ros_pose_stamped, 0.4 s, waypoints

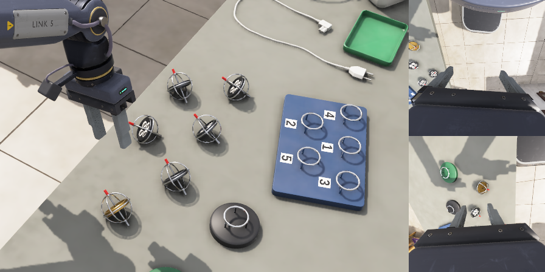R 403 -386 191, -5 -30 -95, -5 95 -29, 48. L 373 -39 310, 0 0 -100, 0 100 0, 110. Camera -130 -923 1080, 54 36 -76, 61 -79 7
right_pose: {position: {x: 0.4027, y: -0.3864, z: 0.1911}, orientation: {x: 0.022, y: -0.988, z: 0.149, w: 0.027}}
right_gripper: {position: 0.0485}
left_pose: {position: {x: 0.3726, y: -0.0393, z: 0.3100}, orientation: {x: 0.000, y: -1.000, z: 0.000, w: 0.001}}
left_gripper: {position: 0.1100}

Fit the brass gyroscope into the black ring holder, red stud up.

right_pose: {position: {x: 0.3937, y: -0.3424, z: 0.1393}, orientation: {x: 0.042, y: -0.952, z: 0.296, w: 0.059}}
right_gripper: {position: 0.0304}
left_pose: {position: {x: 0.3731, y: -0.0144, z: 0.3101}, orientation: {x: 0.000, y: -1.000, z: 0.000, w: 0.000}}
